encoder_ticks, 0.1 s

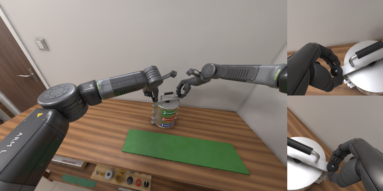R joints -51 144 39 72 137 -38 5, 637 -247 216, -5 23 -97, 98 20 0, 22, tips 13 28 124, 23 66 125, 6 65 125, -10 40 65, -21 40 59. L joints 103 6 -88 74 62 -80 90, 594 -76 215, 5 -23 -97, -97 -24 1, 21, tips 17 -29 124, 24 -65 125, 6 -66 125, -10 -40 64, -21 -39 58. Torso joints 263. Base. Head -1 29. Camera 118 -4 552, 84 -1 -55, -1 -100 0
1472,3688,2497,2868,3610,1618,2108,22,13,28,124,23,66,125,6,65,125,-10,40,65,-21,40,59,3215,2111,1052,2895,2755,1143,3071,21,17,-29,124,24,-65,125,6,-66,125,-10,-40,64,-21,-39,58,263,0,0,2048,2042,2382

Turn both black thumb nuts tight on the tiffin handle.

1532,3723,2418,2943,3470,1687,2411,6,18,52,116,22,56,122,6,54,120,-10,40,62,-20,40,56,3197,2150,1076,2901,2796,1228,2897,5,17,-54,115,22,-54,121,6,-54,119,-10,-40,61,-20,-40,55,263,0,0,2048,2042,2382
